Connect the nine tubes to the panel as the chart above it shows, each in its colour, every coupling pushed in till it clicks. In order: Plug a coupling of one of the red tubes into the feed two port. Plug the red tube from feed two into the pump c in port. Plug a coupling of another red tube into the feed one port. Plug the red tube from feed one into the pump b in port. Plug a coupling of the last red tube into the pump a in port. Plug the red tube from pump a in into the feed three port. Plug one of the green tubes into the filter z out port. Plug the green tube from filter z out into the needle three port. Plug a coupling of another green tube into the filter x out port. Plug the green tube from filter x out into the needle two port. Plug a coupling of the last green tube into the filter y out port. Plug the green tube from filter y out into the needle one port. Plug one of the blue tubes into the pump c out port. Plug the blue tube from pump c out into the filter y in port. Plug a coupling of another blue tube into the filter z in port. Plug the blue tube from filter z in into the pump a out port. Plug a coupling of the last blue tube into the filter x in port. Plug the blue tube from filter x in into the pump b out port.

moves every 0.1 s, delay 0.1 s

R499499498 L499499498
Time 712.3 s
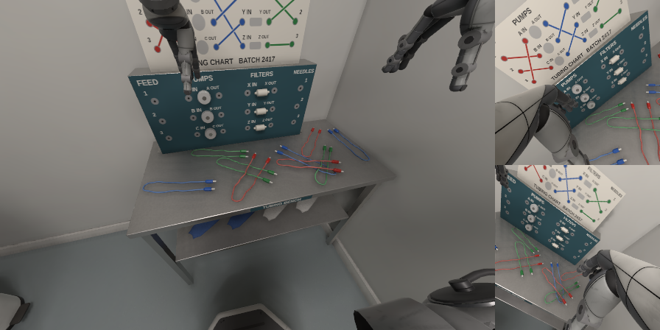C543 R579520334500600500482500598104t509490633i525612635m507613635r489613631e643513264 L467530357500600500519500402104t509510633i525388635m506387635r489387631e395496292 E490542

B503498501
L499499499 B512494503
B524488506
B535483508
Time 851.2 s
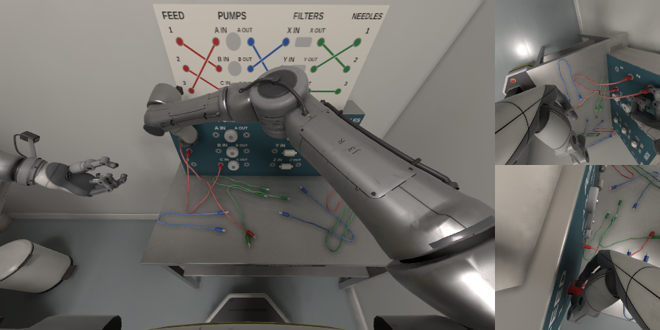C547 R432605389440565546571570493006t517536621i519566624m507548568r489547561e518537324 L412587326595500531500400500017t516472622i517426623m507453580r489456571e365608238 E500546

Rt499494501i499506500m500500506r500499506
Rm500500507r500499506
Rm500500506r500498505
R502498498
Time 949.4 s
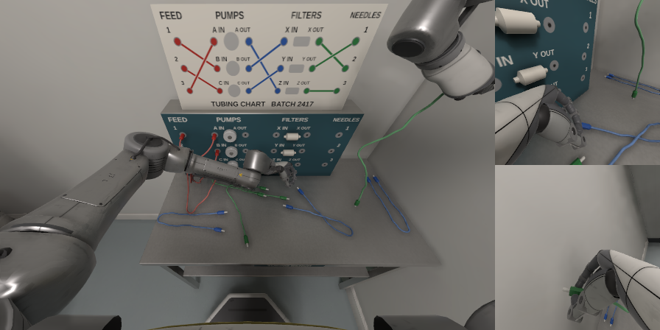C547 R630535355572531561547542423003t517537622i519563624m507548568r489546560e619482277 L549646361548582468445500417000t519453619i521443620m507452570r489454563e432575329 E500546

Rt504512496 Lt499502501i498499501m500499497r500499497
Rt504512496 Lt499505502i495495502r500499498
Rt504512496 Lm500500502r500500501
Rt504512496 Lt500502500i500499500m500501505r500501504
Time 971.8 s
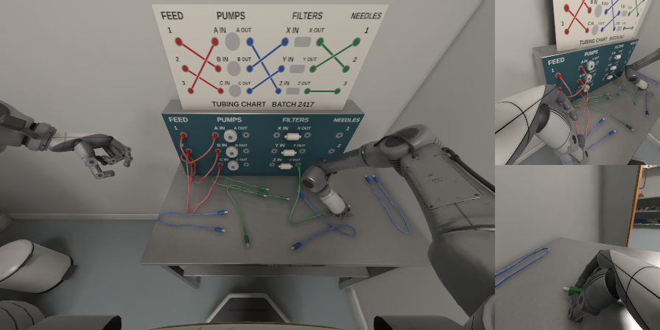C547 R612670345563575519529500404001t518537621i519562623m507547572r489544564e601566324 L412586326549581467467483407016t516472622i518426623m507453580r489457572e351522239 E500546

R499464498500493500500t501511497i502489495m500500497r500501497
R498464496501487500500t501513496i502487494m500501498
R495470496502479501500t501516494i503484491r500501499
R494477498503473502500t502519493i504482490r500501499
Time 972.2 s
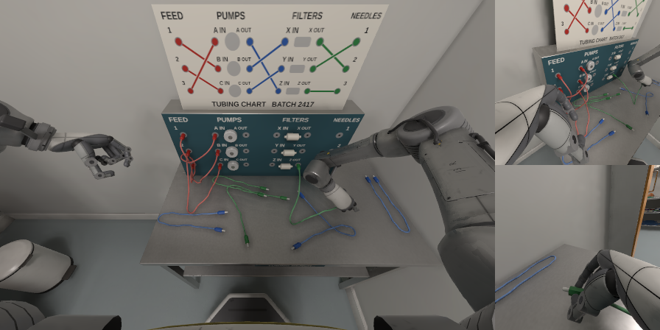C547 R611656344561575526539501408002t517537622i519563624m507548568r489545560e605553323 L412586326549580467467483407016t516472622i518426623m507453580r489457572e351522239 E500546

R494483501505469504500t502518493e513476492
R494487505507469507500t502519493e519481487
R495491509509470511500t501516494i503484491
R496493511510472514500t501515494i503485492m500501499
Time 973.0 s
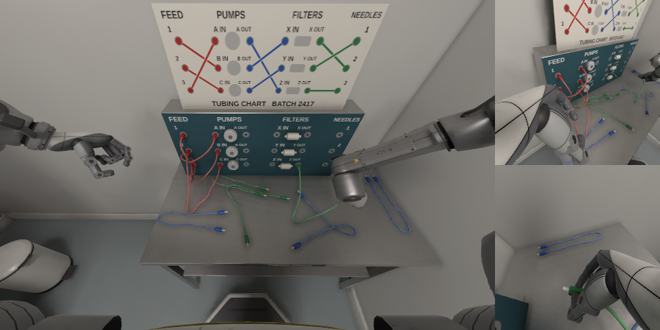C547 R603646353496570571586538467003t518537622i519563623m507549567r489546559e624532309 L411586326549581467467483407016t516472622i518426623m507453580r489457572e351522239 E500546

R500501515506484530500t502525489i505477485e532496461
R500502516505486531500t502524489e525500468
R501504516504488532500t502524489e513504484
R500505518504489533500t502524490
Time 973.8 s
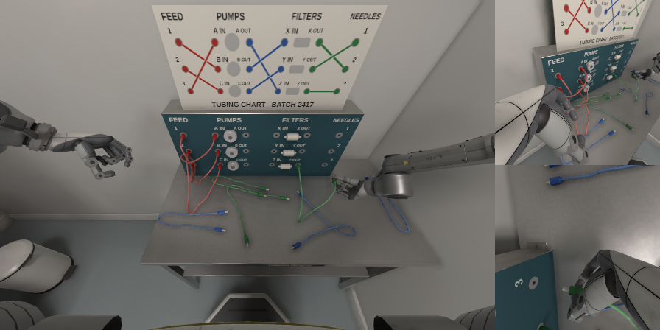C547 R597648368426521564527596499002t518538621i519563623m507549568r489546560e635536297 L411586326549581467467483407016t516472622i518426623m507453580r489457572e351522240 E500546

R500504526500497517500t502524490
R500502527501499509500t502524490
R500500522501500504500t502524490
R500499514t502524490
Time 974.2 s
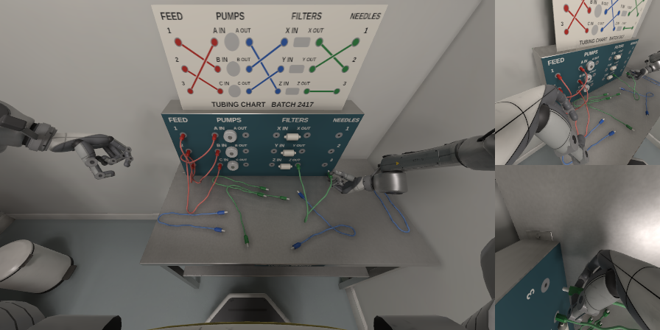C547 R596650378420501560501600499002t518538621i519563623m507549568r489546560e630548304 L411586326549581467467483407016t516472622i518426623m507453580r489457572e351522239 E500546

R501499507t502522491i504478487
R501499502t501516494i503483491m500500499r500501499
Rt501511497i502489495m500500498
Rt501510497m500500499
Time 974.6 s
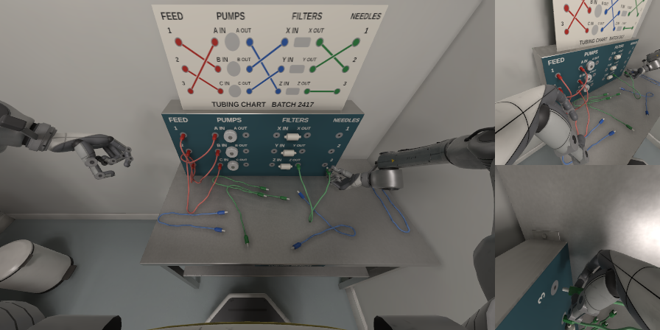C547 R597650382420500560500600500002t518538621i520563623m507549568r489547560e628550306 L411586326549581467467483407016t516472622i518426623m507453580r489457572e351522239 E500546

Rt500511496
Rt501511496
Rt501511496m500500501
Rt501511496
Rt501511496r500499501
hold
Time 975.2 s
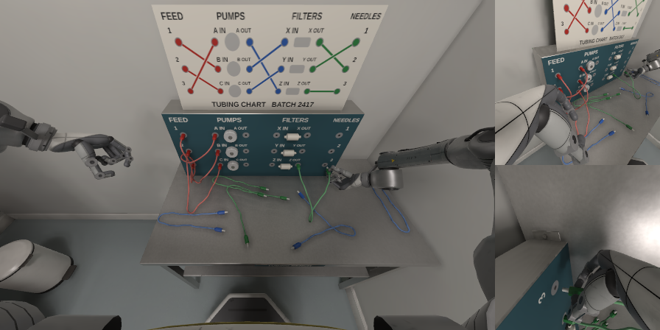C547 R597650382420500560500600500003t517537622i520563624m507549567r489547560e628550306 L411586326549581467467483407016t516472622i518426623m507453580r489457572e351522239 E500546

hold
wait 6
R499499502497498500500
R499499506495495500500
R498498510495494500500t502513496i501487493
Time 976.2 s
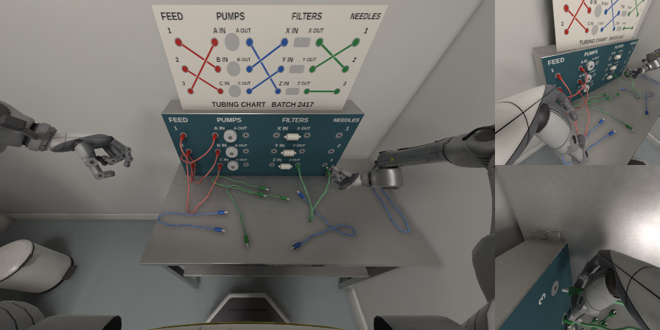C547 R597650383419502558500600497003t517537622i520563624m507549567r489546560e627550307 L411586326549581467467483407016t516472622i518426623m507453580r489457572e351522240 E500546

R499499510495495500500t502515495i502485492
R499499509497497500500t502518493i503483490
R500499507t502513496i502487494r500501499
R500499508t501511496i501489494
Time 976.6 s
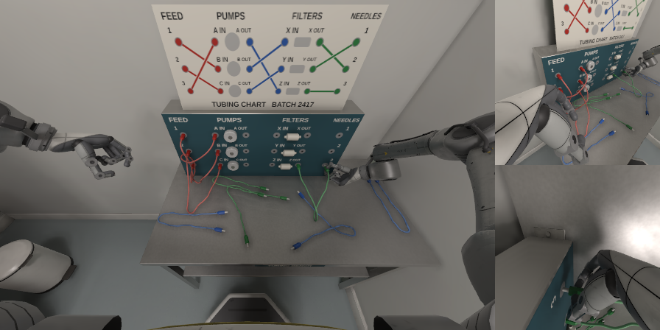C547 R596650387415505553500600491003t518537622i519563623m507549567r489546560e622551312 L411586326549581467467483407016t516472622i518426623m507453580r489457572e351522239 E500546

R500499511t502513496i503488494
R500499512t502515495i503485492r500499500
R500499511t502518494i503483491
Rt503520492i503480489
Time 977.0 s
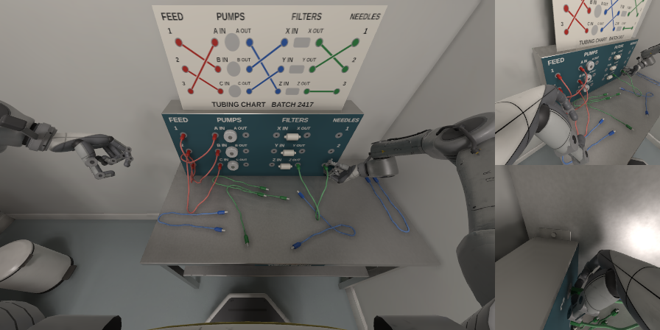C546 R596650391415505553500600491003t518537622i520563623m507549567r489547560e619553314 L411586326549581467467483407016t516472622i518426623m507453580r489457572e351522240 E500546

Rt503522491i503478487
R499499496t503525489i504477486
R499499492t503524489i505477486
R499499492t503522491i504478487
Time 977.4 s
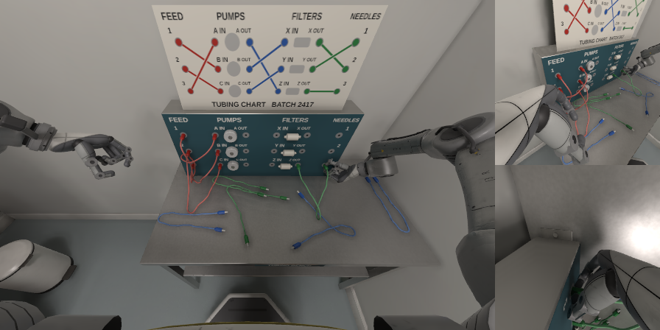C547 R596650391416505553500600492002t518538622i520563623m507549567r489546560e619553314 L411586326549581467467483407016t516472622i518426623m507453580r489457572e351522240 E500546

Rt503523490
R499499493t503524489i505477486
Rt503524489
Rt503524489
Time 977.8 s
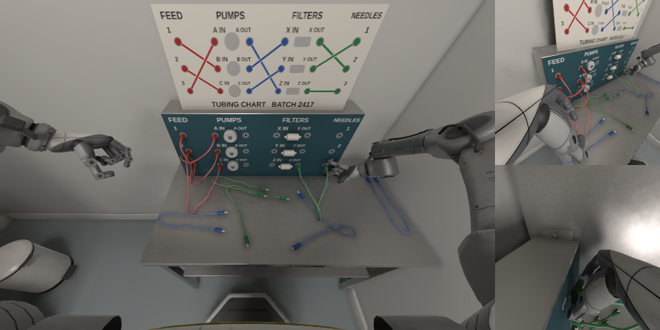C547 R596649390415505553500600492002t518538622i519563623m507549567r489546560e619552313 L411586325549581467467483407016t516472622i518426623m507453580r489457572e351522238 E500546

Rt503524490
R500499497t503524490
R500499499t503524489
R500499502t503524489
R500499505t503524489
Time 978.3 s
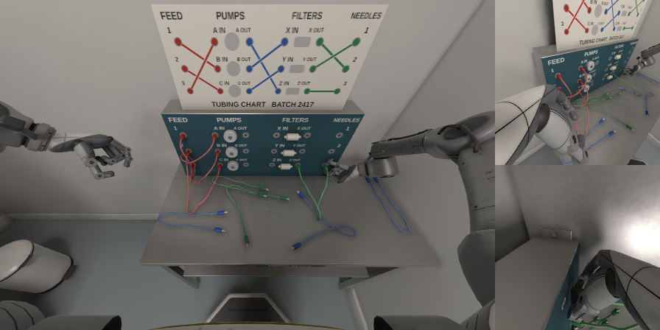C547 R596649390415505553500600492002t518538622i519563623m507549567r489546560e619552313 L411586325549581467467483407016t516472622i518426623m507453580r489457572e351522239 E500546

R500499507t503522491i505479488
R500499508t503523491i505478487
Rt503524490i505477486
R500499505t503524490
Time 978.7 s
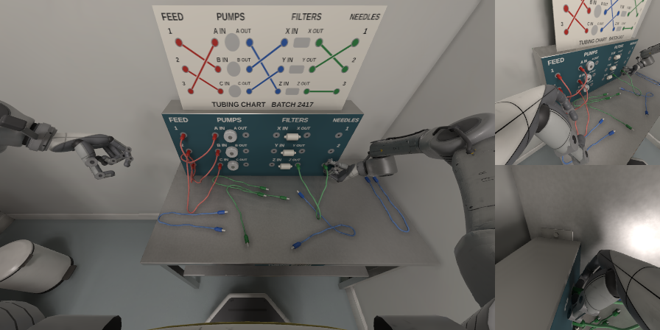C546 R596650392415505553500600491002t518538621i519563623m507549567r489546560e618554315 L411586326549581467467483407016t516472622i518426623m507453580r489457572e351522240 E500546

R500499502t503524489
R500499499t503524489
R500499498t503524490
Rt503524490
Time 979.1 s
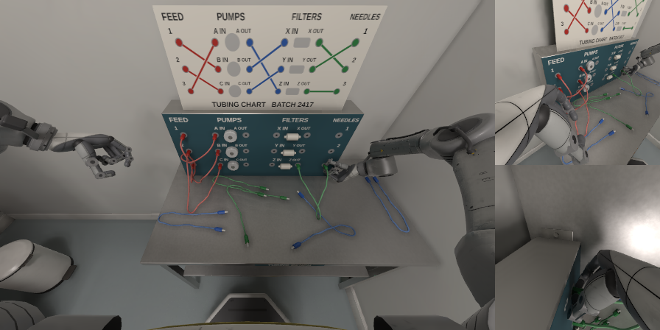C546 R596650392415505553500600491002t518537621i519563623m507549567r489546560e619554315 L411586326549581467467483407016t516472622i518426623m507453580r489457572e351522240 E500546

Rt503524489
Rt503524489
Rt502519493i504482490 L501498499500501501500
Rt500506498i501493497 L502493499503505503500
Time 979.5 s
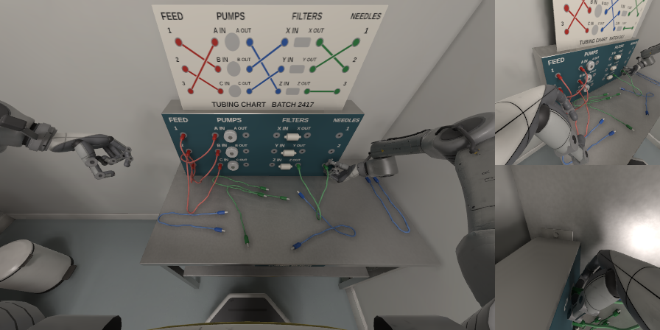C547 R596650391415505553500600492002t518538621i519563623m507549567r489546560e619553314 L411586326549581467467483407016t516472622i518426623m507453580r489457572e351522240 E500546

Rt500499500i500499500 L504485499506511506500
Ri500501500 L507474499511520511500
L509464500515527515500
Rt500499500 L510458500518532518500
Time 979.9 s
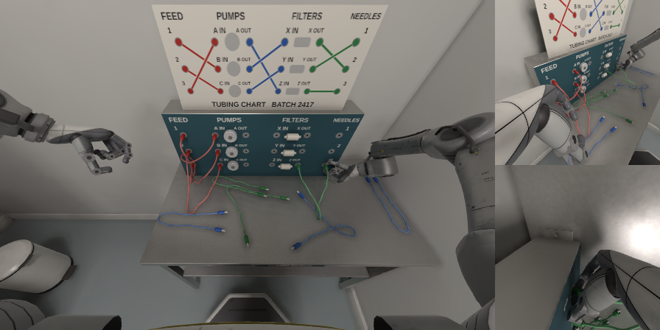C547 R596650391415505553500600492005t517536622i519565624m507549567r489546560e619553314 L413579326532589469450488414016t516472622i518426623m507453580r489457572e352520242 E500546

Rt500497500i500502500 L511456499519534519500
R503499496t499493500i499508500m500499504r500499503 L512457499519535520500
R506499491t499492500i499511499m500499506r500499506 L513461499519536520500
R513498481t499495501i499507500m500500506r500499506 L515470502518536518500
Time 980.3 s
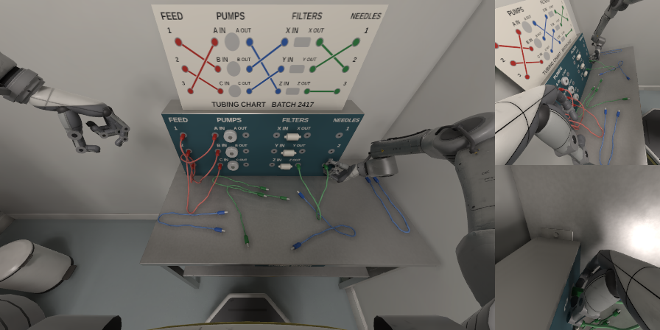C547 R597649390415505553500600492012t516531621i518570623m507548570r489546562e620553313 L416562327494599489417489445016t516472622i518426623m507453580r489457572e354515248 E500546

R518496472i500502500m500500506r500499506e518492485 L516479506517537517500
R519491466m499499506r500499505e521487481 L517488509516537517500
R517486466r500499504e520482481 L518493511516538516500
R513485474m500499503e514482484 L518496511516538515500
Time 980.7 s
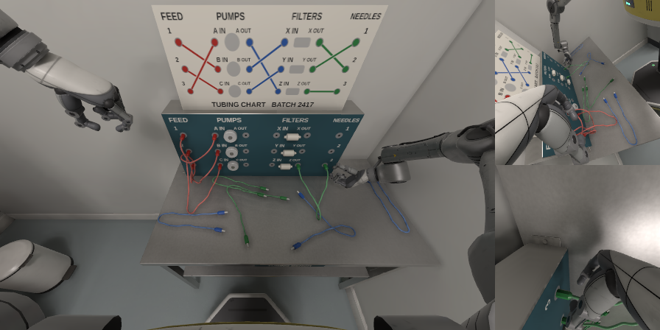C547 R603648381416505553500600492018t516527622i518574623m507548577r489544569e626549308 L420555331474595518404477484016t516472622i518426623m507453580r489457572e356512256 E500546

R507486485e508488491 L517497512516538515500e511490520
R502491493r500500501e502494497 L518499512516538515500
L521501512516538515500
L524504512516538514500
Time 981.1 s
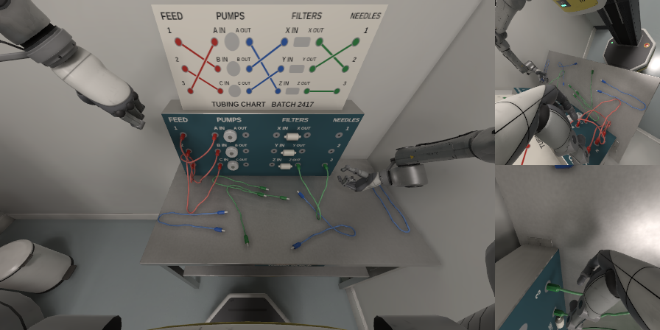C547 R606643374416505553500600492017t516527622i518574623m507547580r489544571e631542303 L428553338474580554416454528016t516472622i518426623m507453580r489457572e360508264 E500546

L527507512516539514500
L528508512515539513500
L528509513515539513500
L529510512516539513500e511500521
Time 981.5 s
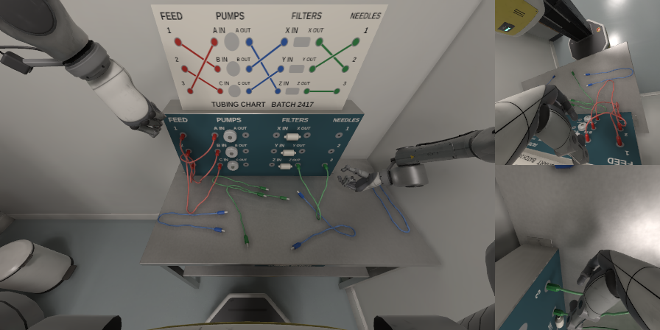C547 R606643374415505553500600491017t516527622i518574623m507547580r489544571e631542303 L440555345498561579452430553016t516472622i518426623m507453580r489457572e363507272 E500546

L530511511516539513500
L533513509517539513500
L535518508517538513500
L537520507518538513500
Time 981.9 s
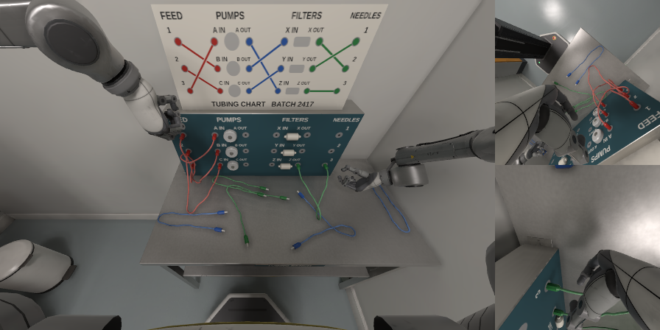C547 R606643374415505553500600491017t516527622i518574623m507547580r489544571e631542302 L455559351535546582498413549016t516472622i518426623m507453580r489457572e367507281 E500546

L537520507518538513500e515507527
L538522506518539513500e517508528
L539523505518538513500
L540526504519537512500
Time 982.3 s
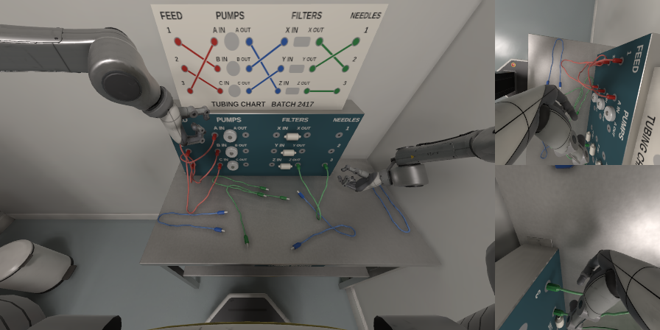C547 R606643374415505553500600491017t516527622i518574623m507547580r489544571e631542302 L473568354569537563536408516016t516472622i518426623m507453580r489457572e373510292 E500546

L540531503520537512500
L540535502521536512500e526516532
L541536501522535512500
L541538500523535512500
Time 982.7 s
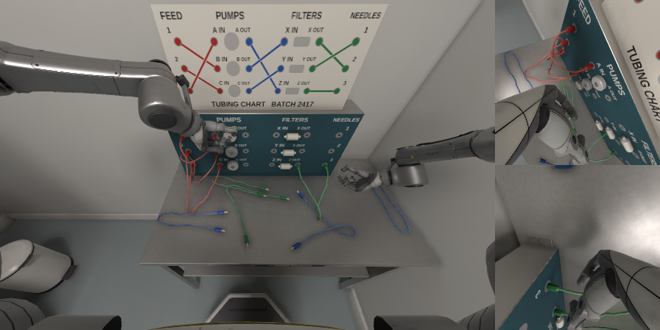C547 R606643373415505553500600491017t516527622i518574623m507547580r489544571e631542302 L493583354588539526547421460016t516472622i518426623m507453580r489457572e386518308 E500546

L541540500523534512500
L537545502522530511500e537523530
L534550503521527510500
L531556504520524509500
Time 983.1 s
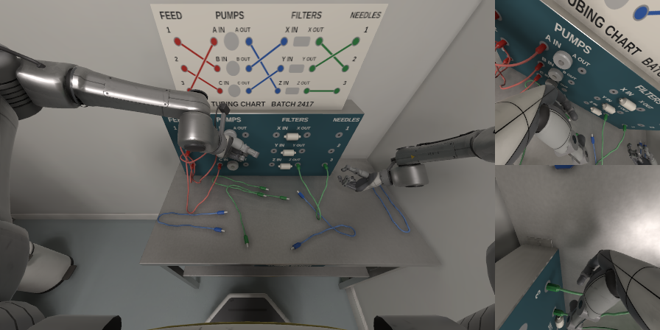C547 R606643373415505553500600491017t516527622i518574623m507547580r489544571e631542302 L508599354587550500532444423016t516472622i518426623m507453580r489457572e396525318 E500546

L529559504520522508500
L528561504520521508500e534546518
L527561505520520508500e536546515
L527560504520520508500e531554509
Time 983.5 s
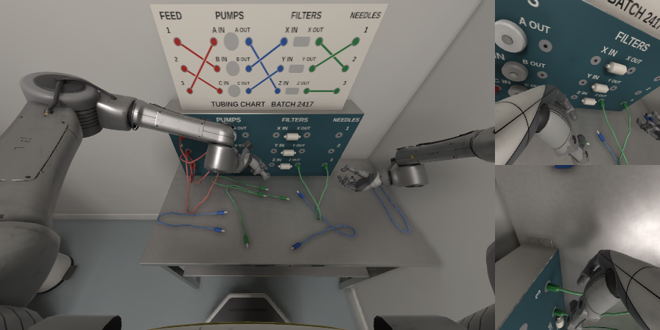C547 R606643373415505553500600491017t516527622i518574623m507547580r489544571e631542302 L521624355577562486506472404016t516472622i518426623m507453580r489457572e411542327 E500546

L526559504519519507500e523564502
L520555503515514505500e517566496
L512549502510509504500e510560491
L505535501505504502500e504547490
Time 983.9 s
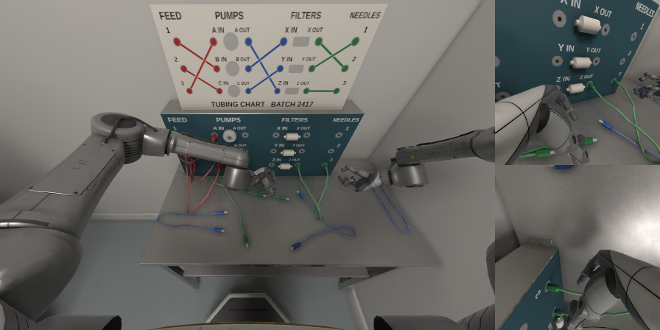C547 R606643373415505553500600491017t516527622i518574623m507547580r489544571e630542302 L532649357565574483480496402016t516472622i518426623m507453580r489457572e421565329 E500546

L500522501e500533491
L498510500501499499500
L498503500
hold
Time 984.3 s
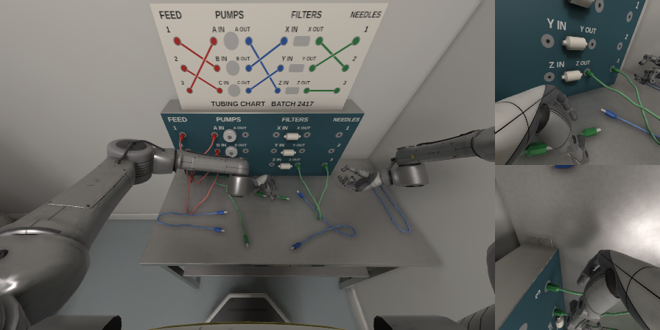C547 R606643373415505553500600491017t516527622i518574623m507547580r489544571e631541302 L534660357563576484476500403016t516472622i518426623m507453580r489457572e421579326 E500546

hold
hold
hold
L498499499
R498498498 L497499499
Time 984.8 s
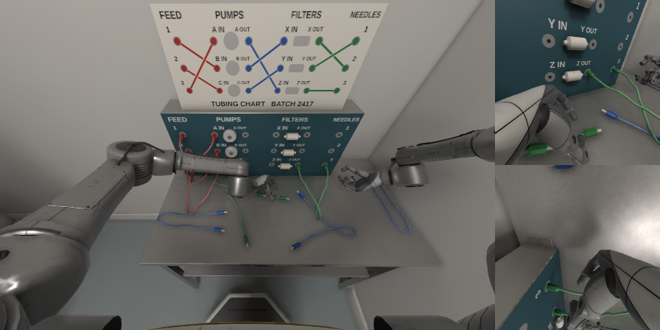C547 R606643373415505553500600491017t516527622i518574623m507547580r489544571e630542302 L534660358564576484476500403016t516472622i518426623m507453580r489457572e421580325 E500546

hold
R498498499
hold
hold
L506502498e508504500
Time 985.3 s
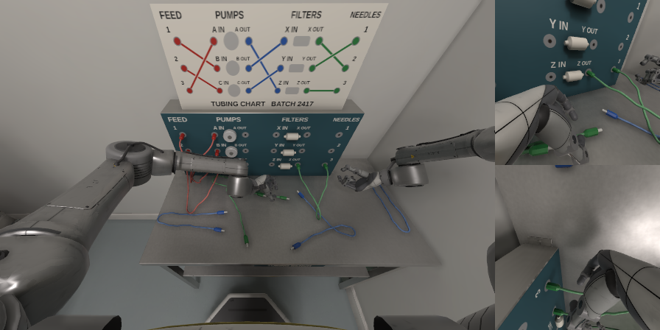C547 R606643373415505553500600491017t516527622i518574623m507547580r489544571e630541302 L533660358564576484476500403016t516472622i518426623m507453580r489457572e421579325 E500546

L513505498500500501500e513512498
L520509497e520516498
L523512497e526515499
L517516497
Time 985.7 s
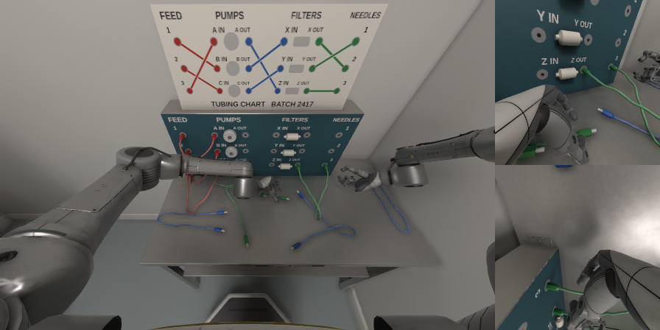C547 R606643373415505553500600491017t516527622i518574623m507547580r489544571e631541302 L540663357563576484476499403016t516472622i518426623m507453580r489457572e425584325 E500546

L508518498501499500500
L501515499
L499510499e505511496
Le503506498
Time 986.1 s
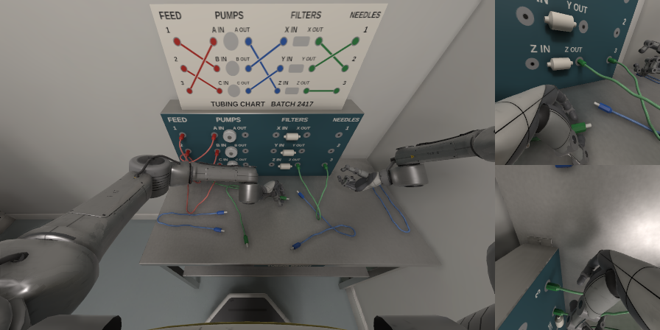C547 R605643373415505553500600491017t516527622i518574623m507547580r489544571e630541302 L543670357563576485477500403016t516472622i518426623m507453580r489457572e431590323 E500546

hold
Lr500499499
hold
L499501499t500501501
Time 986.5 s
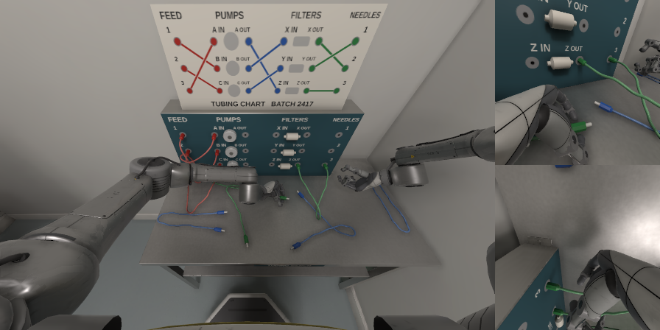C547 R606643373415505553500600492017t516527622i518574623m507547580r489544571e630541302 L543670357563576485477500403016t516472621i518426623m507453580r489456571e431591323 E500546

Lr501500500
Lt500499501i500501500
Lt500496501i500504501
hold
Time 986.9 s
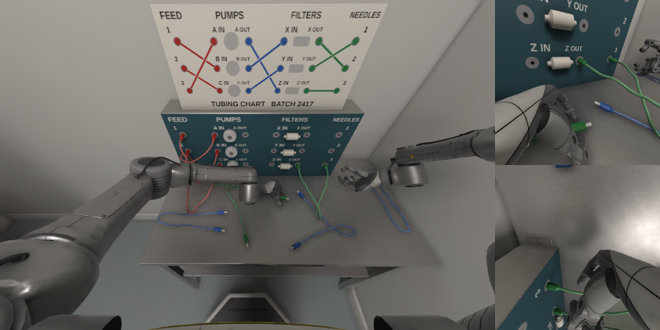C547 R606643373415505553500600492017t516527622i518574623m507547580r489544571e630541302 L543670357563576485477500403016t516472622i518427623m507453580r490456571e431591323 E500546

Lt501496500i501505500r499500500
Lt501496500i501505500
Lt501496500i501505500
Li500505500
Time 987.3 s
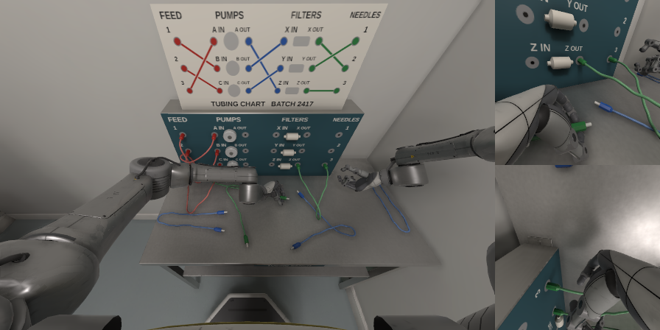C547 R606643373415505553500600491017t516527622i518574623m507547580r489544571e630541302 L543670357563576485477500403007t517466622i519434624m507453580r489456571e431591323 E500546

Lt500496501i500505500
Lt500499501i499500500
Lt501491497i502510495m500500498r500500499
Lt502481492i504520489m500500496r500500497
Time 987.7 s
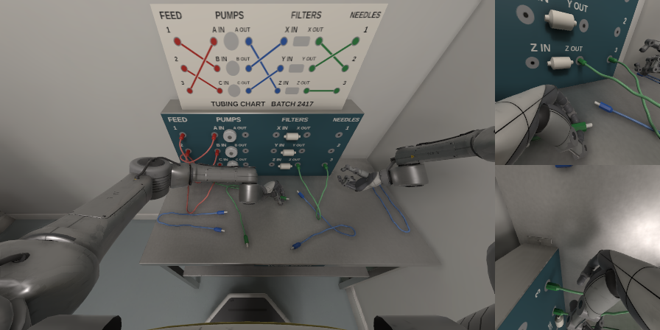C547 R606643373415505553500600492017t516527622i518574623m507547580r489544571e630541302 L543670357563576485477500403004t517464622i519436624m507453580r489456571e431591323 E500546

Lt503474489i506525485
Lt503475490m500500497r500500497
Lt503475490i505523486m500500497r500500497
L499499499t502476490m500500497r500500497
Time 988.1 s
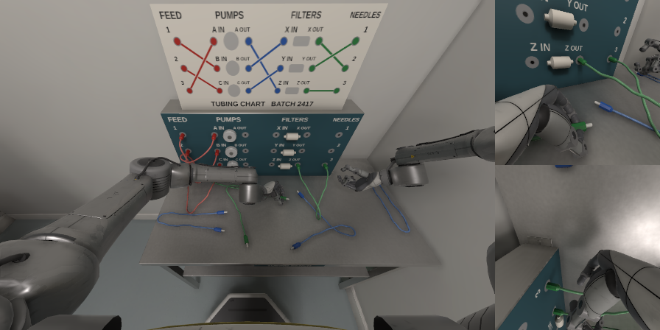C547 R606643373415505553500600491017t516527622i518574623m507547580r489544571e630541302 L543671357563576485477500403002t517463621i519438623m507453576r489456567e431591323 E500546

L499496499t502476490m500500497r500499497
L499490499t502476490m500500497r500499497
L499479499t502481493i504518490m500500497r500499497
L499467499t501487496i503513493m500500497r500499497
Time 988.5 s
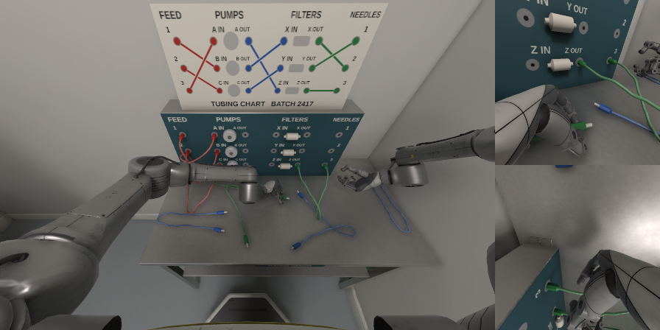C547 R606643373415505553500600491017t516527622i518574623m507547580r489544571e630541302 L543668357563576485477500403002t517463621i519438623m507452571r489455563e430590323 E500546

L502456500499500497500t501489497i502511495m500500497r500499497
L505450501498500495500t501488496i502512494m500499497r500499498
L509445502498499492500t501485495i502515492
L511444502497498490500t502482493i504517490
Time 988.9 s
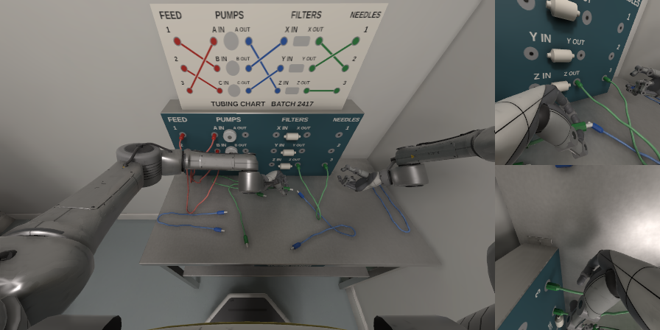C547 R606643373415505553500600492017t516527622i518574623m507547580r489544571e630541302 L545649358567573485478500403003t517464622i519438623m507452568r489454560e427581326 E500546

L513443503495497489500t502480492i504520489
L514443505493494490500t502478491i504522487
L515443506489489492500t502475489i505523485
L516444506486486493500t503475489e513480507
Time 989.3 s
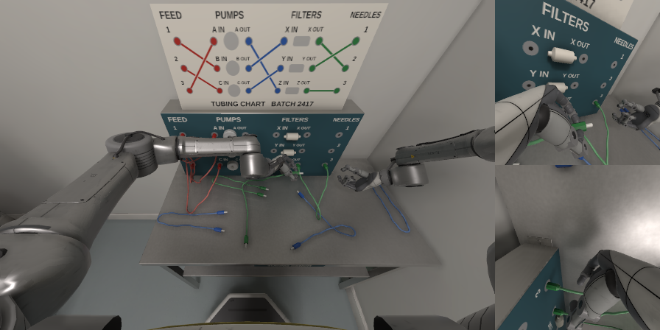C547 R606643373415505553500600491017t516527622i518574623m507547580r489544571e630541302 L551626360577562485485494401002t517463622i520438623m507451567r489454560e425574328 E500546

L516447506483483495500t503476489i504523485
L515451507482482495500t503476489
L513461506480480494500t503476490
L510473505478478494500t503476490
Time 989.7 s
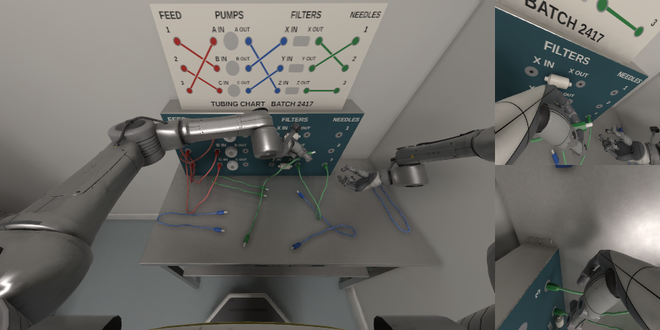C547 R606643373415505553500600491017t516527622i518574623m507547580r489544571e630541302 L558604364585552491508470405002t518463621i519438623m507451567r489454560e430566331 E500546

L508481504477477493500t503476490
L507486503477477492500t503476490
L506491502477477491500t503476490
L505493502477477490500t503476490
